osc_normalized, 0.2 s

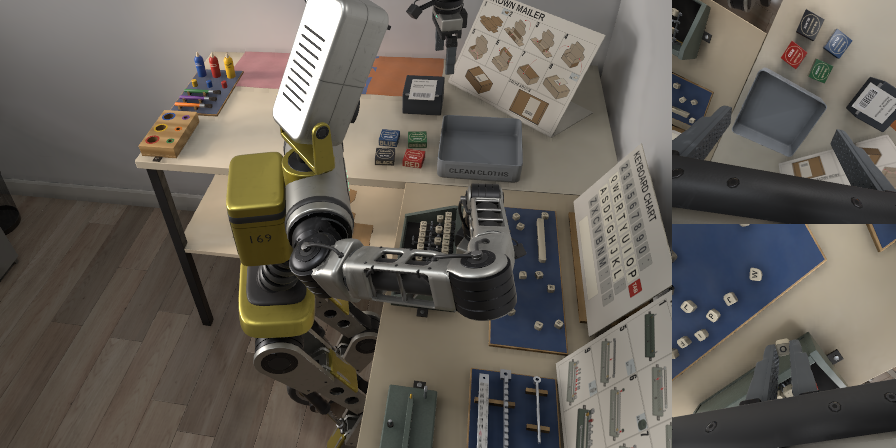R 359 -120 92, 1 0 -100, -64 -77 0, 14. L 387 392 316, 0 0 -100, 0 100 0, 110. Base. Camera 73 -932 1051, 1 73 -69, 99 -7 -7

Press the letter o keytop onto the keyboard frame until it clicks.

[-0.195, 0.216, 0.009, -0.006, 0.014, 0.308, 1.00, 0.000, 0.000, 0.000, 0.000, 0.000, 0.000, -1.00, 0.000, 0.000, 0.000]
